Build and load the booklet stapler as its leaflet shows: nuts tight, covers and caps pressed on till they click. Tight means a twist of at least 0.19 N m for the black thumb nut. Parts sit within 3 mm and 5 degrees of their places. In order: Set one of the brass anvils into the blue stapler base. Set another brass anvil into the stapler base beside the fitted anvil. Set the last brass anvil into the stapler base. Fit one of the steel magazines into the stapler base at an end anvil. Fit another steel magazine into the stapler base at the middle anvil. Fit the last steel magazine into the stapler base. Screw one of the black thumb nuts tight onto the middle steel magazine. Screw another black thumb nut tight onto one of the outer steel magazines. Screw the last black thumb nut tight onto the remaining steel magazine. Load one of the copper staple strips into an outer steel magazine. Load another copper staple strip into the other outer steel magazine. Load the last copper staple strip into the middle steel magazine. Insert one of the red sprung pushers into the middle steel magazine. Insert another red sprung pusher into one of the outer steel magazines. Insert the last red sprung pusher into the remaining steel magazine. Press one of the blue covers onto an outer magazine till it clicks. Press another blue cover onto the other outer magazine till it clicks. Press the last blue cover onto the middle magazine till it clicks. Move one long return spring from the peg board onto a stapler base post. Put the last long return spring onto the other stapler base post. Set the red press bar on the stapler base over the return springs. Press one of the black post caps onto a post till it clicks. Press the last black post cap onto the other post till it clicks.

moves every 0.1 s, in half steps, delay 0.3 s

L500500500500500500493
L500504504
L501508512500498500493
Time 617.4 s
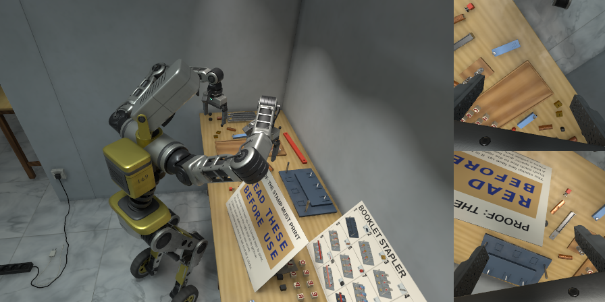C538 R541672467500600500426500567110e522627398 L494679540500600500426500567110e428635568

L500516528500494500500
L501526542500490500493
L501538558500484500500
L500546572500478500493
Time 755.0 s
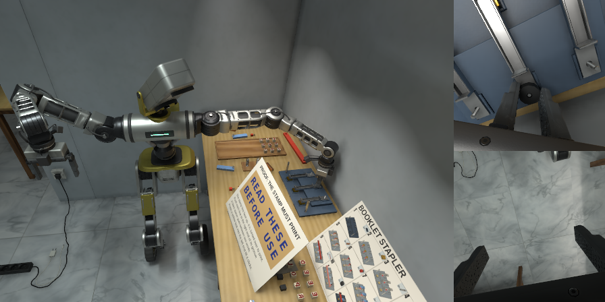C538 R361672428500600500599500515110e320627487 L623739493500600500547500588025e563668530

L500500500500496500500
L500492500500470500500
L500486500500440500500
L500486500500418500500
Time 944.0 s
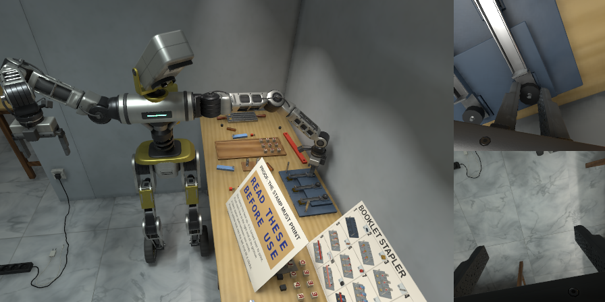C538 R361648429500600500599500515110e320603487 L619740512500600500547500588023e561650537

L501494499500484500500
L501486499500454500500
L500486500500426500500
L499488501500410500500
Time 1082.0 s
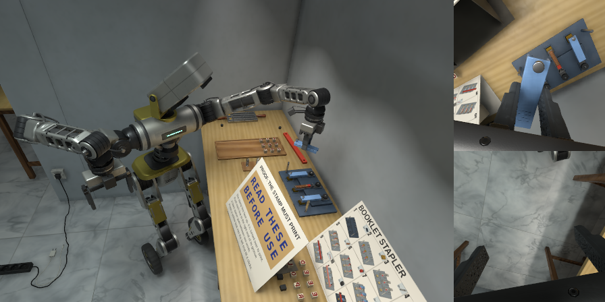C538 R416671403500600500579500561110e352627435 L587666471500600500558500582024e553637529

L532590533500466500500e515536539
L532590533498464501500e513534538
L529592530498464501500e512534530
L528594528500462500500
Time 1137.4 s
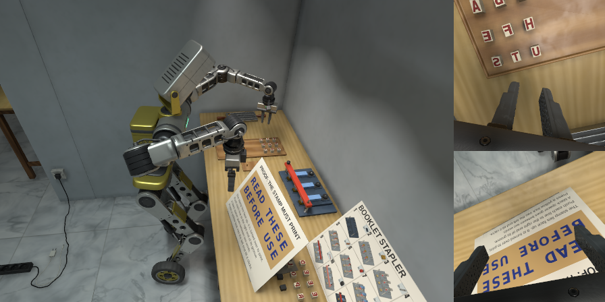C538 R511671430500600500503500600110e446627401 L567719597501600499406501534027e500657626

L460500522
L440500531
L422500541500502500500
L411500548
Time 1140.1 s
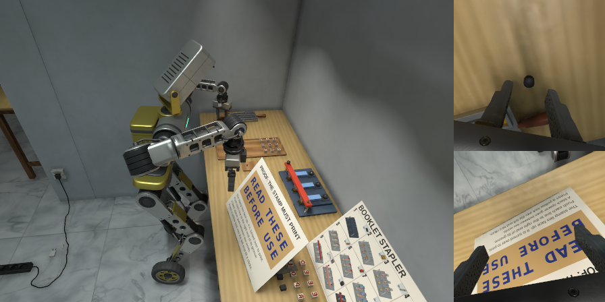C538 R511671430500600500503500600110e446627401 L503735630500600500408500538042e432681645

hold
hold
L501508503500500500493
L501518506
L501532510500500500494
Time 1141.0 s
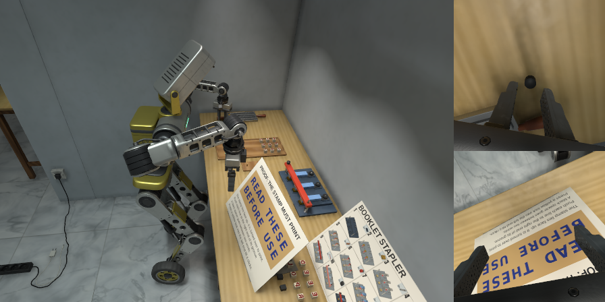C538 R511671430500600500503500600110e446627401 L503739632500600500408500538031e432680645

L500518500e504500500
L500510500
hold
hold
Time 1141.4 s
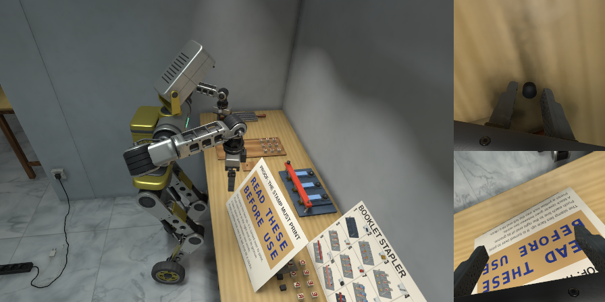C538 R511671430500600500503500600110e446627401 L503748632500600500408500538031e433681645

hold
L500500500500500500493
hold
L500500500500500500493
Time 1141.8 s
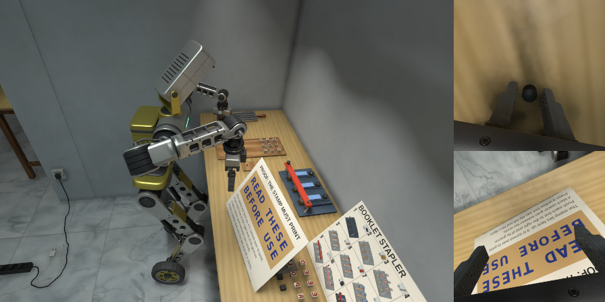C538 R511671430500600500503500600110e446627401 L503749632500600500408500538031e434680645

hold
L500500500500500500493
hold
hold
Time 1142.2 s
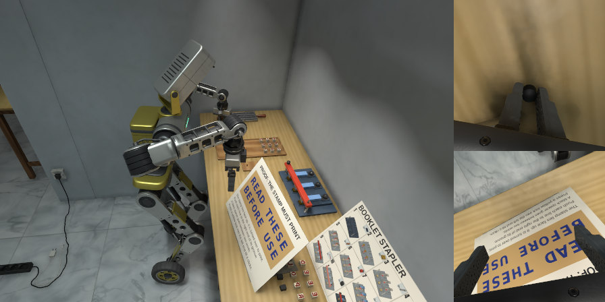C538 R511671430500600500503500600110e446627401 L503749633500600500408500538018e433680645

hold
L500490500
L501478498
L502460497
L504442493
L512426484
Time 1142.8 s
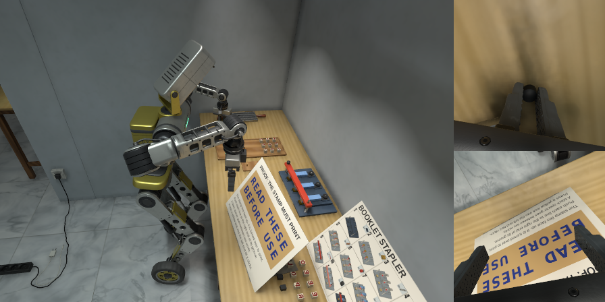C538 R511671430500600500503500600110e446627401 L503748633500600500408500538017e433680645

L518416476e525498506
L522410469e538496507
L526408466
L529410461
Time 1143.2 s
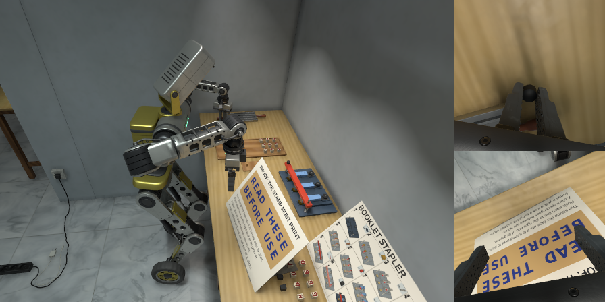C538 R511671430500600500503500600110e446627401 L504736631500600500407500538017e434680645

L530412460
L531412458
L532412456
L532414456
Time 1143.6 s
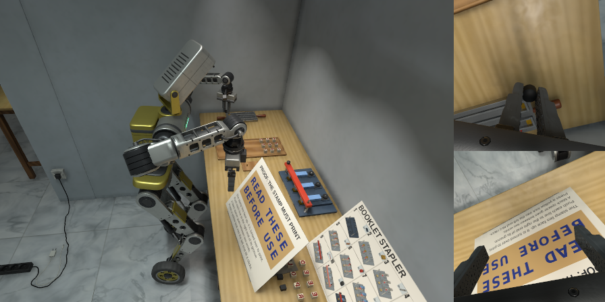C538 R511671430500600500503500600110e446626401 L510716623500600500408500538017e444676647

L531418458
L528428463
L523440470
L515460479
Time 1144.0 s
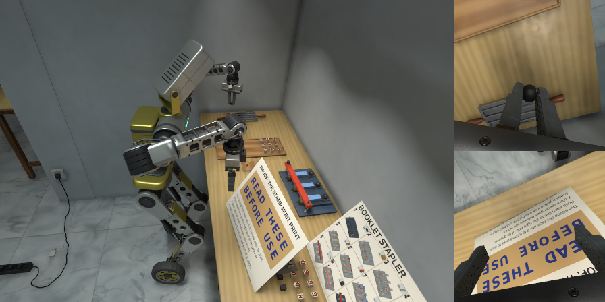C538 R511671430500600500503500600110e446627401 L517696614500600500408500538017e458667647

L510476487
hold
hold
L500500500
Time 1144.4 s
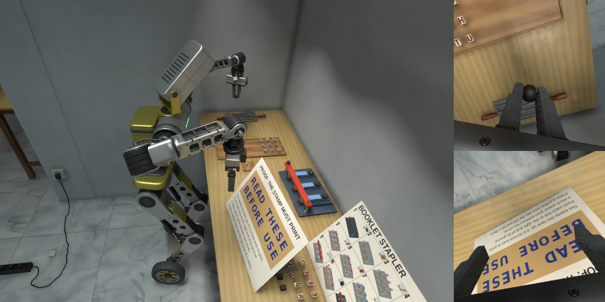C538 R511671430500600500503500600110e446627401 L522683607500600500408500538017e468658644

hold
B500500499
B500500495
B500500487
B500500478
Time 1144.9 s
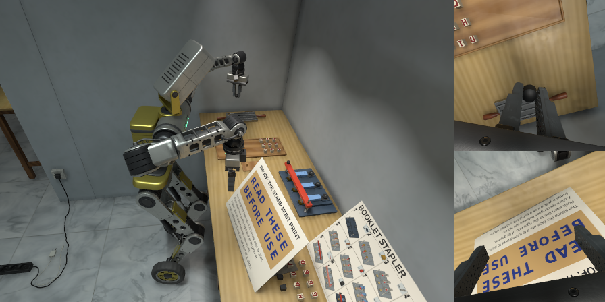C538 R511671430500600500503500600110e446627401 L523682606500600500408500538017e469658644

B500500469
R498500499 B500500461
L501500498 B500500453
B500500445
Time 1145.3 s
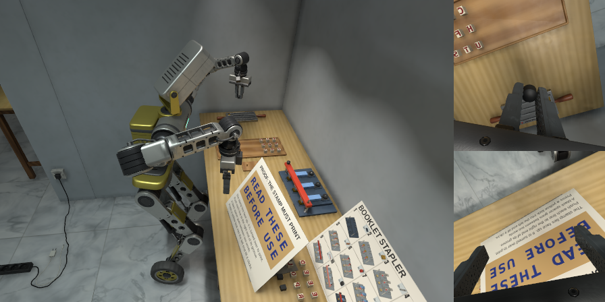C538 R507671426500600500508500600110e442627401 L527682602500600500410500543017e474658642

B500500439
B500500434
R498500499 B500500429
B500500425
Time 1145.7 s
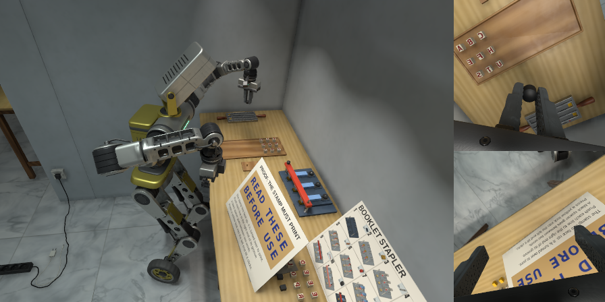C538 R492671416500600500524500597110e425627401 L539682586500600500417500556017e492657636

L500500498 B500500422
B500500421
B500500420
B500500421
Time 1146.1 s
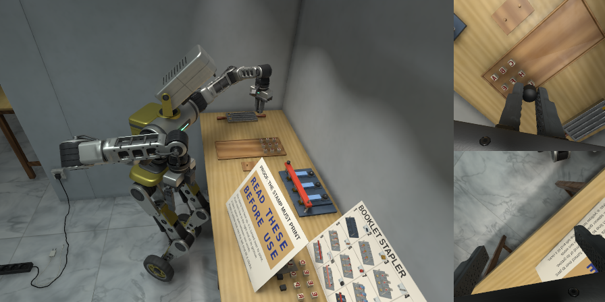C538 R468671406500600500544500590110e399627406 L551682561500600500432500573017e516657620

B500500423
B500500425
B500500428
B500500433
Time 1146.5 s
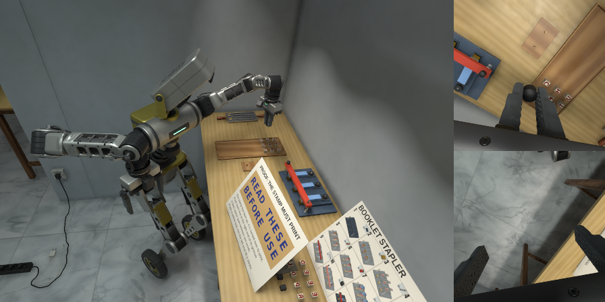C538 R439671402500600500565500576110e373627418 L558682532500600500452500588017e538657597

B500500439
L501500502 B500500446
B500500453
R502500499 B500500460
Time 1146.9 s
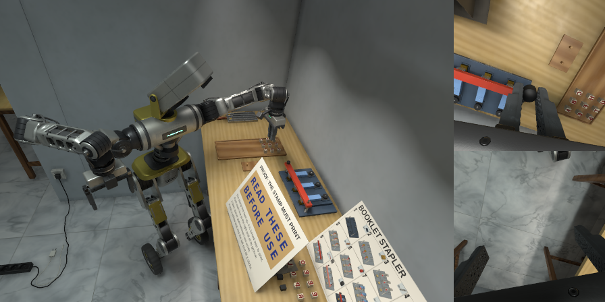C538 R414671403500600500580500560110e352627434 L558682505500600500472500596017e553657573

B500500468
L501500502 B500500477
B500500486
R502500499 L501500502
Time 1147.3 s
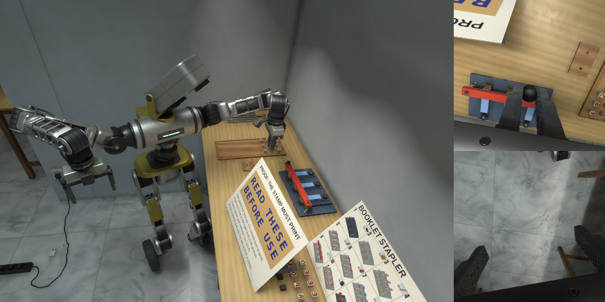C538 R399671407500600500587500549110e341627447 L555682488500600500485500599017e560657554

hold
hold
hold
L502500499
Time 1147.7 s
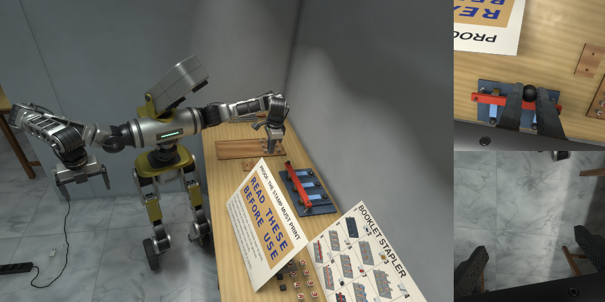C538 R395671408500600500589500545110e338627452 L554682484500600500489500599017e562658549

L507504496
L515508489500498500500
L529516482500494500500
L543522474500490500500
L557530463500484500500
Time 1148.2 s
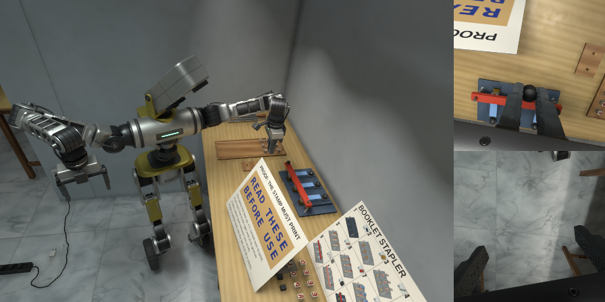C538 R395671408500600500589500546110e338627452 L555682484500600500488500599017e562658549

L569536455499480498500
L573540455499476498500
L575540454499474498500
L573544455499474498500
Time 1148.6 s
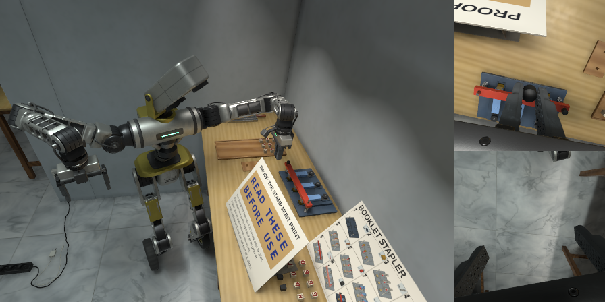C538 R395671408500600500589500546110e338627452 L564687478499600500481500598017e563658545

L570548457499472498500e501496453
L563550460499474498500
L556548464499478498500
L547550469499480498500
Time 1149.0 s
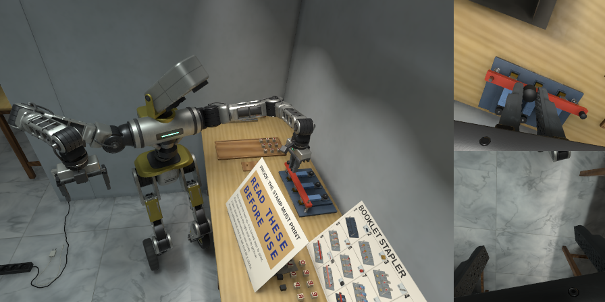C538 R395671408500600500589500546110e338627452 L580696468500600500463500593017e564658536

L538552474499482498500
L530552481499484498500
L525552484498486501500
L518552488498490501500
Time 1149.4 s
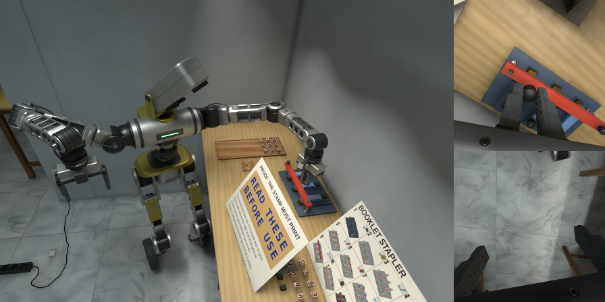C538 R395671408500600500589500546110e338627452 L593707460500600501447499585017e564658525

L511550491499492498500
L505538497
L502524499500498500500
L500510500
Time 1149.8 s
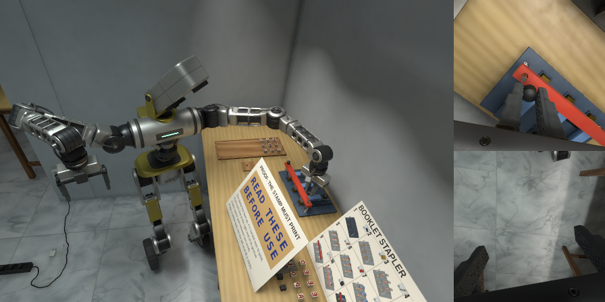C538 R395671408500600500589500546110e338627452 L599719456499600500438500579017e563663519

hold
hold
L500500500
hold
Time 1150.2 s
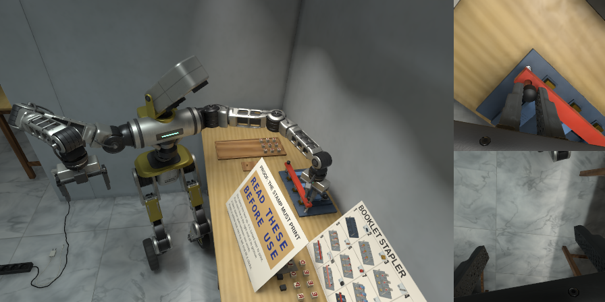C538 R395671408500600500589500546110e338627452 L599725456500600500436500577017e563665518

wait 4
L502504499
L503506496
L501508497
L500508500
L501510502
L500510500
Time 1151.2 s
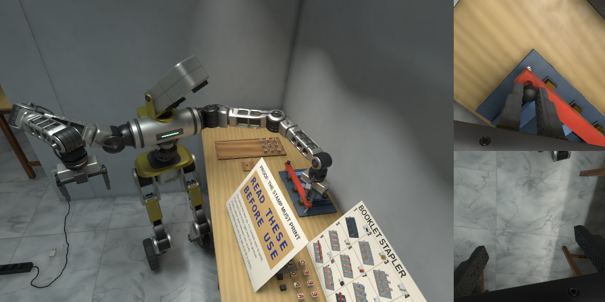C538 R395671408500600500589500546110e338627452 L600725456500600500436500577017e563665518

L500508500
Le499492498
hold
hold
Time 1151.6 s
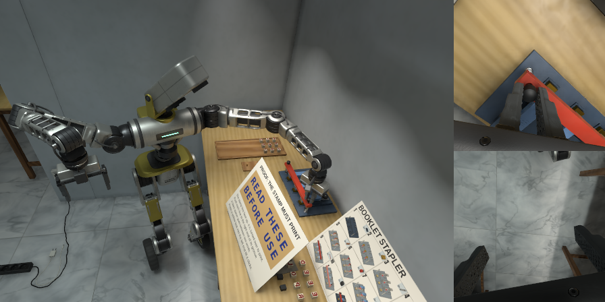C538 R395671408500600500589500546110e338627452 L600727456500600500436500577017e563666518

L499502498
L499506498
L498510501
L498512501
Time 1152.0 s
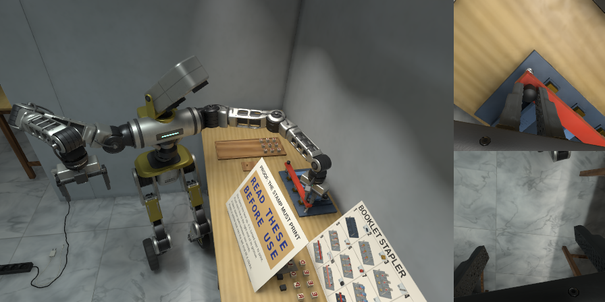C538 R395671408500600500589500546110e338627452 L600728456500600500436500577017e563665517

L498514501
L498516501
hold
hold
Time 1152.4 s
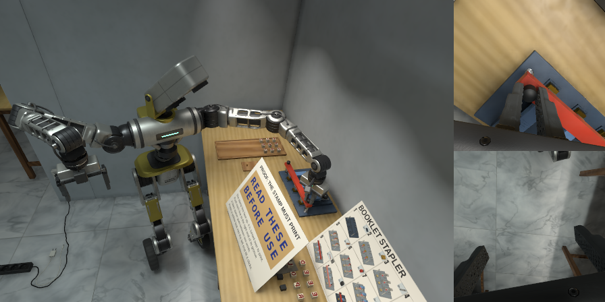C538 R395671409500600500589500546110e338627452 L600729456501600500436501577017e563666517

hold
L497508499
L497500499
L497498499
L497496499
hold
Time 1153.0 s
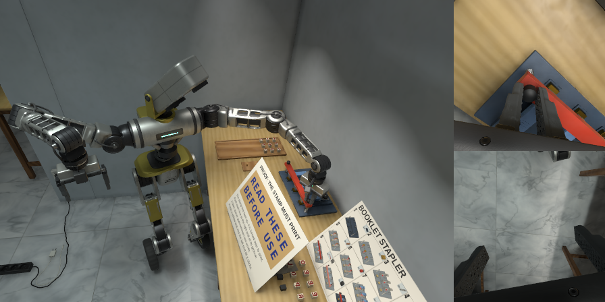C538 R395671409500600500589500546110e338627452 L600729456501600500436501577017e563666517

hold
hold
L497496499500500500510
hold
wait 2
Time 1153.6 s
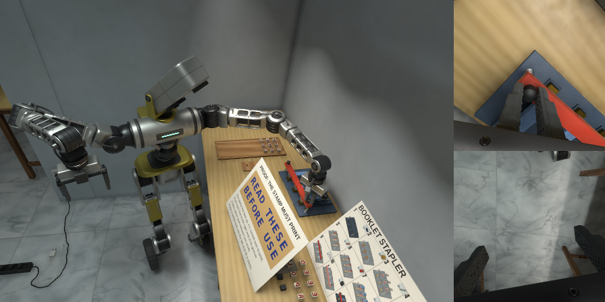C538 R395671408500600500589500546110e338627452 L600729456500600500436500577017e563666517

hold
hold
L500492500
L500480500
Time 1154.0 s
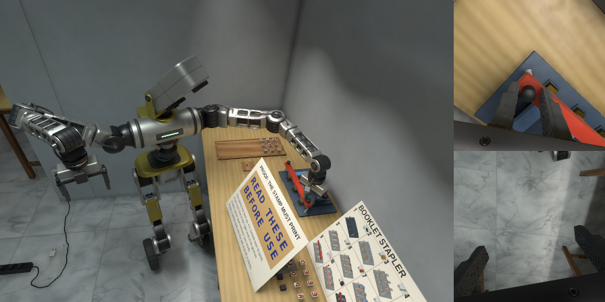C538 R395671408500600500589500546110e338627452 L600728456501600500436500577027e563666517

L498466501
L495456503
L487452501
L476452502
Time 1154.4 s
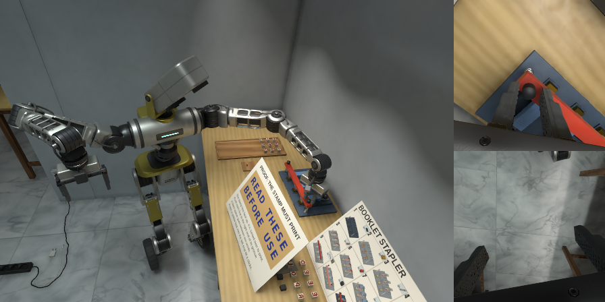C538 R395671408500600500589500546110e338627452 L600726455500600500436500577027e563665517

L463448503
L450446505
L438446505
L429446505
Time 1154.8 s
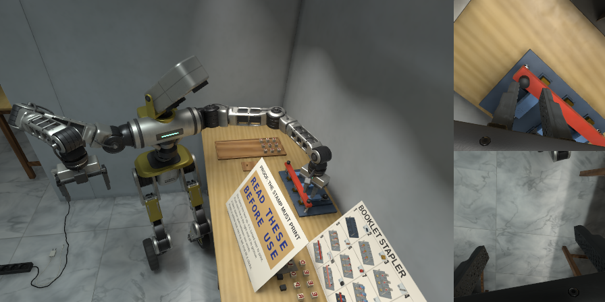C538 R395671408500600500589500546110e338627452 L597716456501600500436500577027e563661520

L423448506e498478522
L422452507
L429462505
L441472505
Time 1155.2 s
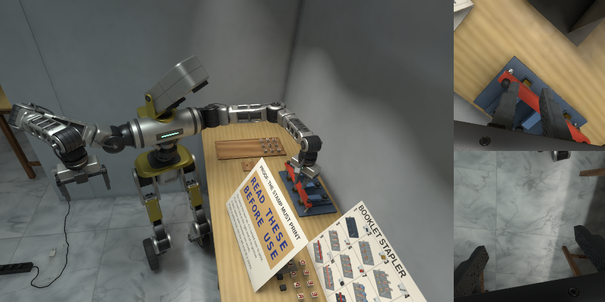C538 R395671408500600500589500546110e338627452 L583704457501600500436501577027e563658526

L460480502
L476488502
L488494500
hold
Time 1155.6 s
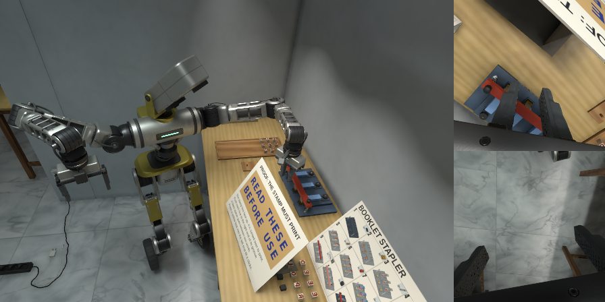C538 R395671408500600500589500545110e338627452 L568695458501600500436501577027e563654529

L500500500
hold
hold
hold
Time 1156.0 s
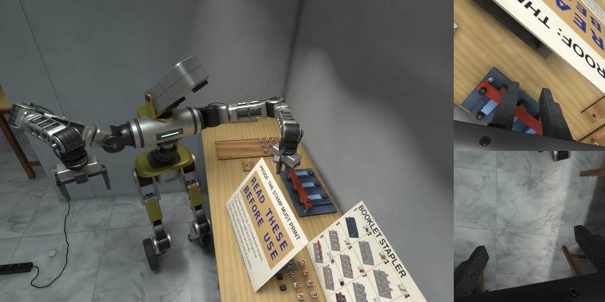C538 R395671408500600500589500546110e338627452 L565693458501600500436500577027e563654529

hold
hold
hold
hold
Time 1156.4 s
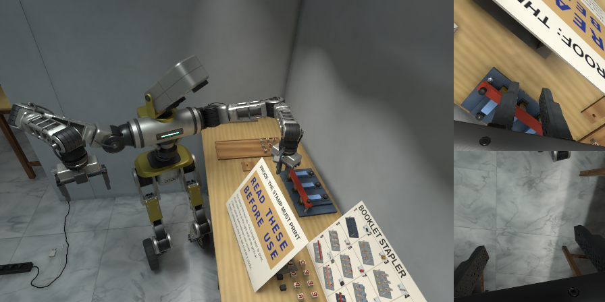C538 R395671408500600500589500546110e338627452 L565693458500600500436500577027e563654529

hold
hold
hold
hold
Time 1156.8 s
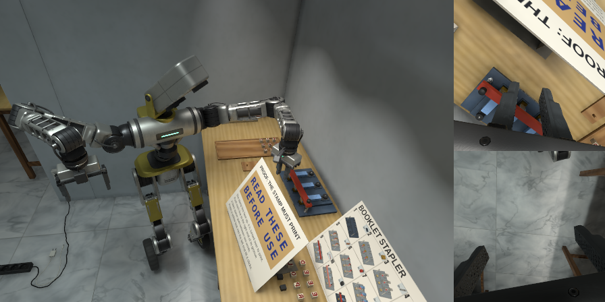C538 R395671408500600500589500546110e338627452 L565693458500600500436500577027e563654529

done
